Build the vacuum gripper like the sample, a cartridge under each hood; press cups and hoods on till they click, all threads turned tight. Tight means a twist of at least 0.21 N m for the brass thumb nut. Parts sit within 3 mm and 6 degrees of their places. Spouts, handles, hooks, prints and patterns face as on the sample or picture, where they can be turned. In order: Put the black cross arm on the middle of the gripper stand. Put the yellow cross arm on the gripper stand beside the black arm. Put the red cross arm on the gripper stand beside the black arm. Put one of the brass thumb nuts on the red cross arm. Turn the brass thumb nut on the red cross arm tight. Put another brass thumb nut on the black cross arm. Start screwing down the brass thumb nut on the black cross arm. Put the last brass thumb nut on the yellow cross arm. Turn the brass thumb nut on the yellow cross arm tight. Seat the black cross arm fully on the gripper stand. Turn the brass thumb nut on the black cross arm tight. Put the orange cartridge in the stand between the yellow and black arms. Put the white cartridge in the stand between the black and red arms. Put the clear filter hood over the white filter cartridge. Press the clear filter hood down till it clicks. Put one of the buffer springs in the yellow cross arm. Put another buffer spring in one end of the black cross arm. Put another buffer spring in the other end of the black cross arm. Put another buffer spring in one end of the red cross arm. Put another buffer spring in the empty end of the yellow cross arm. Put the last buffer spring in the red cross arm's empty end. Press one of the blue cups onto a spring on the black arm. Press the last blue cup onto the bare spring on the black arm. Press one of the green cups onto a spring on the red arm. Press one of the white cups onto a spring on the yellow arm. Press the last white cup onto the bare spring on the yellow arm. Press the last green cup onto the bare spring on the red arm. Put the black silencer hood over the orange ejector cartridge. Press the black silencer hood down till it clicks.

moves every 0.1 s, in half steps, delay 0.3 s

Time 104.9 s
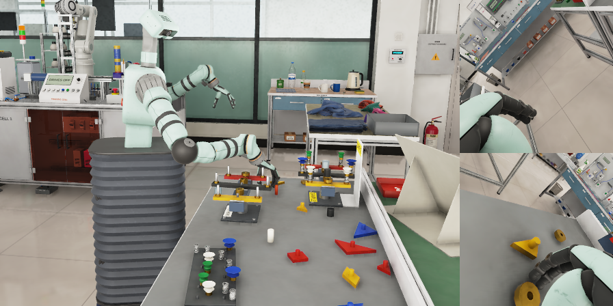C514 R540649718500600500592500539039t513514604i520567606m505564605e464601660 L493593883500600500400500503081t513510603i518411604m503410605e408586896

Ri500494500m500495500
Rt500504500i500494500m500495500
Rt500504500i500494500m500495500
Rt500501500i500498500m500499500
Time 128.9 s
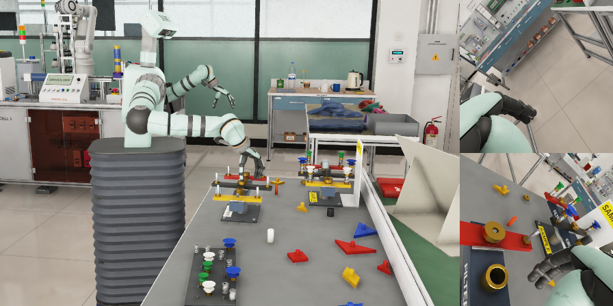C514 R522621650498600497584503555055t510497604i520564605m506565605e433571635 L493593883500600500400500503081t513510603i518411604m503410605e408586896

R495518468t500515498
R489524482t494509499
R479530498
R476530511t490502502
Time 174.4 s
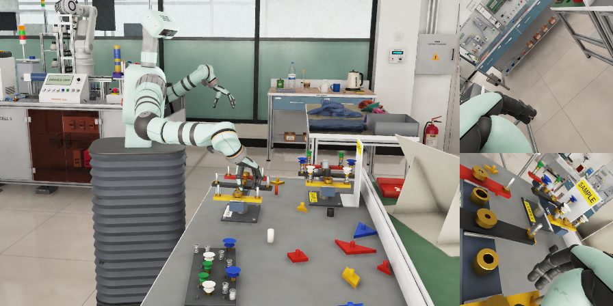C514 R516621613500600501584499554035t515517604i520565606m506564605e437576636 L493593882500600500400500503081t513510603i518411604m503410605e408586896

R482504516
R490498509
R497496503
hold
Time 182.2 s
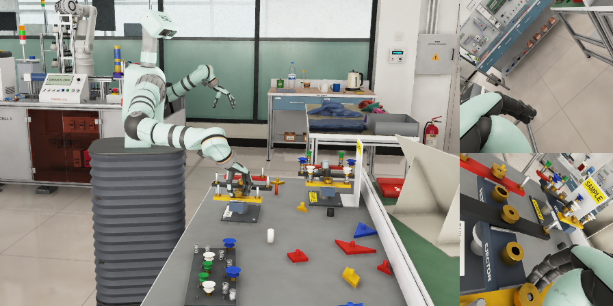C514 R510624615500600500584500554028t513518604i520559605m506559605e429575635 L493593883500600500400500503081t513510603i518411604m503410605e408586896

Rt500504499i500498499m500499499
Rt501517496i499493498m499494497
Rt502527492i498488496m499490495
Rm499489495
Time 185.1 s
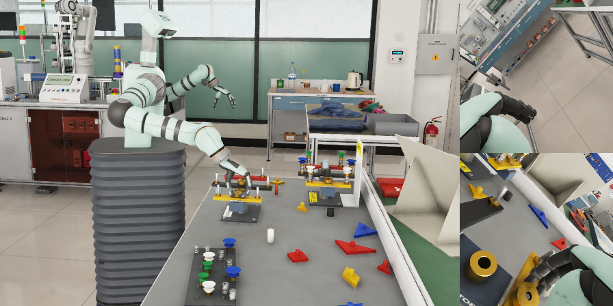C514 R510624614501600500597499477021t503521603i521557605m504552604e417565634 L493593882500600500400500503081t513510603i518411604m503410605e408586896

Rt509489501i499509500m501515501
Rt509491501m501512501
Rt505496501m501505501
Rt501500500i499501500
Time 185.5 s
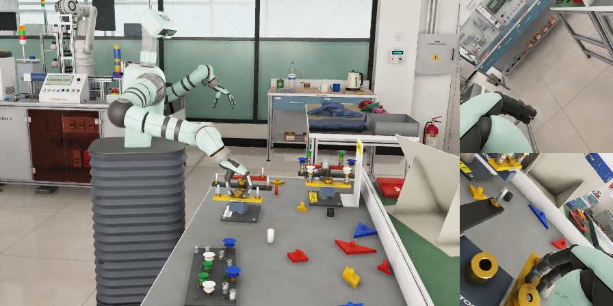C514 R510624615501600500597499477035t508515603i522563605m504562604e417565634 L493593883500600500400500503081t513510603i518411604m503410605e408586896

Rt500502500
R499498502
R499496504
R499496504
hold
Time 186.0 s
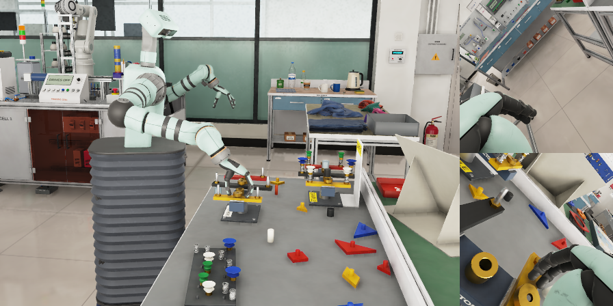C514 R510624615500600500597499477042t513512604i520567605m505567605e417565634 L493593883500600500400500503081t513510603i518411604m503410605e408586896

R498486501
R498472501
R500462521501492502500
R504454551501482502500
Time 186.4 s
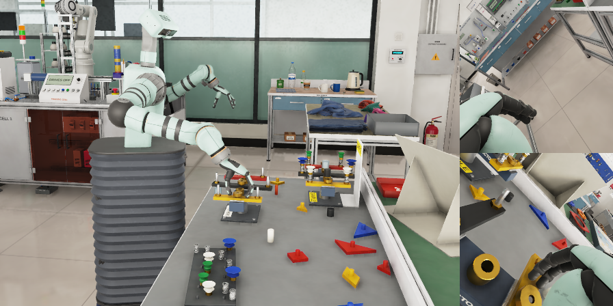C514 R510623615501600500597499477042t513512604i520567605m505567605e417564634 L493593883500600500400500503081t513510603i518411604m503410605e408586896

R509460574500474500500
R511474586500470500500
R509490589502470499500
R508502585502472499500
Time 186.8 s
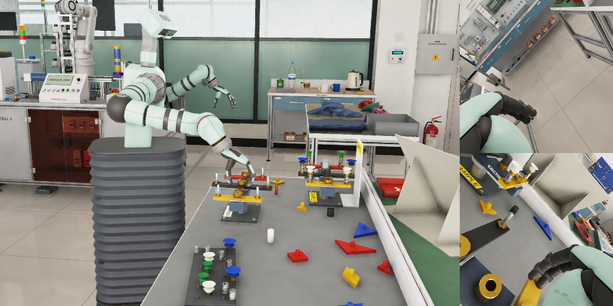C514 R512615625500600499599500489042t513512604i520567605m505567605e417560633 L493593883500600500400500503081t513510603i518411604m503410605e408586896

R506508565502478499500
R505514538502484499500
R501512516
hold
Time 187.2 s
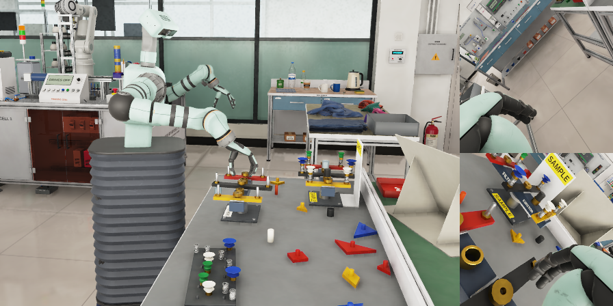C514 R514615641500600499600500507042t513512604i520567605m505567605e418559633 L493593883500600500400500503081t513510603i518411604m503410605e408586896

hold
hold
R498498501
R498500501
R498508499500498500500t500509499i499495499m500496499
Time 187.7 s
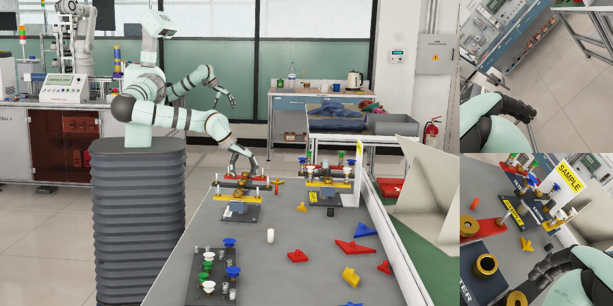C514 R514617644500600500599500512042t513512604i520567605m505567605e420560633 L493593883500600500400500503081t513510603i518411604m503410605e408586896

R498518499t500502500i500498500m500498500
R498522499t501512499i499494500m500494499
R498518499t500497501i500501501m501500501
R498510499i500501500
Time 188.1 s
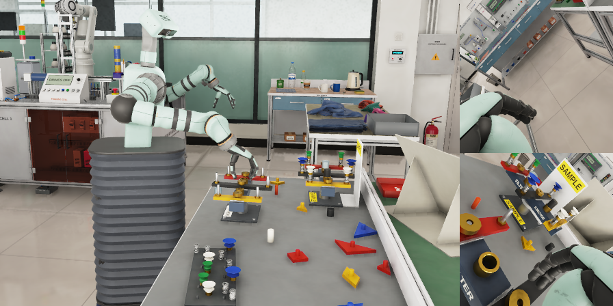C514 R514620644500600500599500513035t513517604i520564605m505564605e420562633 L493593883500600500400500503081t513510603i518411604m503410605e408586896

hold
Rm500501500
hold
hold
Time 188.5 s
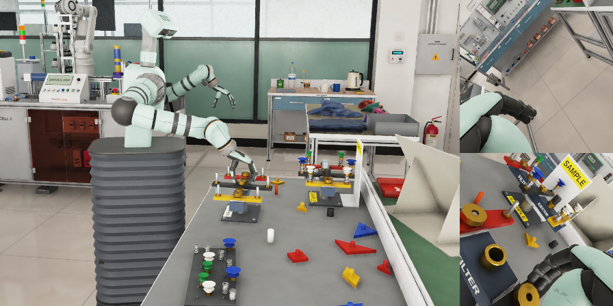C514 R514623644500600500599500513037t513514605i520564605m506564606e420563633 L493593883500600500400500503081t513510603i518411604m503410605e408586896

hold
hold
R498494499
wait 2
Rt500501500m500499500
Rt500506500i500495500m500495500
hold
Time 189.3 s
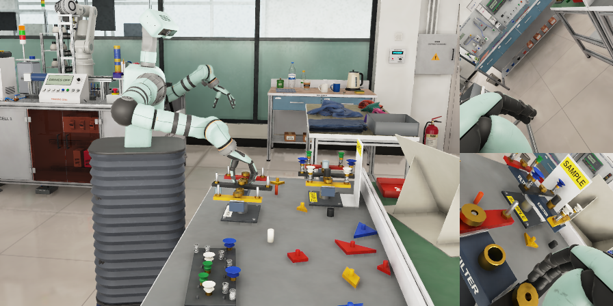C514 R514623644500600500599500513038t513514605i520565605m506564605e420563633 L493593883500600500400500503081t513510603i518411604m503410605e408586896

Rt500506500m500494500
Rt500505500i500495500m500494500
Rt500500499i500495500m500494500
Rt500499500i500495500m500494500
Rt500502500i500499500m500499500
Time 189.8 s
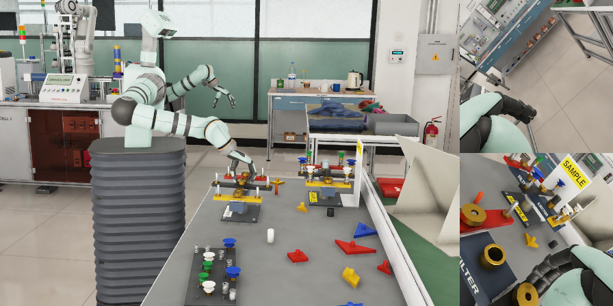C514 R514623644500600500599500513027t513519605i520559605m506558606e420563633 L493593883500600500400500503081t513510603i518411604m503410605e408586896

Rt501518496i499494498m499494497
Rt503532489i498488496m499488494
Rt504534486i498486495m499486493
R498496501500486500500t504533486i498484495m500486493
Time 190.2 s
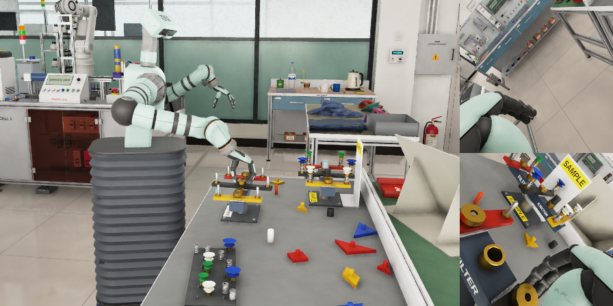C514 R514623644500600500599500513024t513519605i520557605m505555606e420563633 L493593883500600500400500503081t513510603i518411604m503410605e408586896

R498496501500464500500
R500496500500450500500m500485493
R499496502500446500500t501532486i498483494
R497496505500444500500t499535484i498481493m499484493
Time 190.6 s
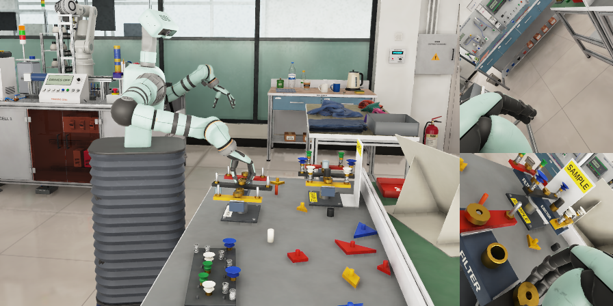C514 R514623643500600500597500526021t515522604i520557605m505554605e421564633 L493593883500600500400500503081t513510603i518411604m503410605e408586896

R497496505500444500500t496535483i498480493
R495496506500444500500m500486493
R494494508500444500500m500489494
R492494509500442500500
